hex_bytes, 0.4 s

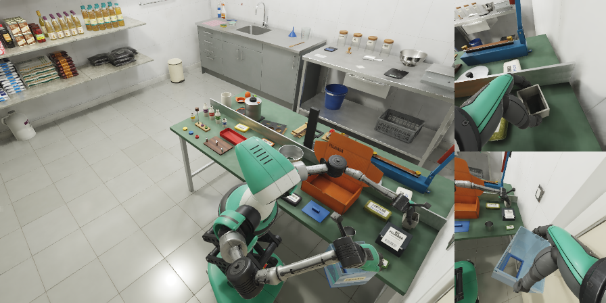R 380 828 449, -4 96 29, 99 0 13, 96, tips 16 -20 119, 21 113 121, 3 110 124, -13 110 120, -28 106 101. L 922 1187 865, 36 91 -23, -54 0 -84, 61, tips 15 -8 124, 24 -84 125, 6 -84 125, -10 -40 59, -21 -40 53. Base. Camera 2076, -2 63 77, 100 3 0

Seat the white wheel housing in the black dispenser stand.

8008008008008008000007F277A7D08018357ED80B8307FC8008147FE7F080F7F88D38AE5BF7CA81B86486380E7537E07FA84D7F580284F7F27FA7F47F47FB7F27F8800800800
